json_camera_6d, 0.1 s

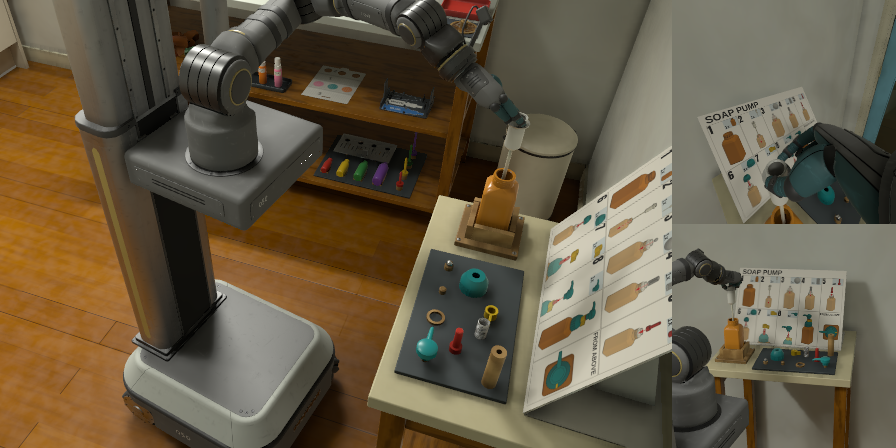R 295 -176 1016, 72 44 53, 13 67 -73, 12, tips 13 23 104, 14 57 105, 5 38 52. Base. Camera 812, 3 -74 -68
{"arm": {"position": [0.295, -0.176, 1.016], "rotation": [0.681, -0.593, -0.430, 0.126, 0.673, -0.728], "gripper": 0.012, "thumb": [0.013, 0.023, 0.104], "index": [0.014, 0.057, 0.105], "middle": [0.005, 0.038, 0.052]}, "base": [0.000, 0.000, 0.000]}

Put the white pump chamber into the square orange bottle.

{"arm": {"position": [0.294, -0.146, 1.042], "rotation": [0.683, -0.591, -0.429, 0.126, 0.674, -0.727], "gripper": 0.000, "thumb": [0.014, 0.033, 0.102], "index": [0.014, 0.048, 0.103], "middle": [0.005, 0.038, 0.052]}, "base": [0.000, 0.000, 0.000]}
